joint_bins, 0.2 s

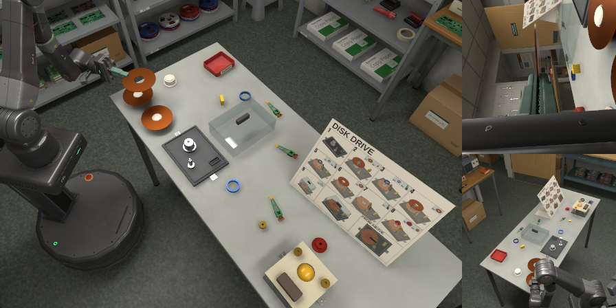R joints -87 53 118 -83 91 -99, 306 346 157, 98 -18 -1, -1 0 -100, 1. Torso joints 492. Base. Camera 914 -496 1100, -11 52 -85, 98 22 1

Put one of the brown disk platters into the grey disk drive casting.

128 128 128 128 128 128 0 128 156 91 144
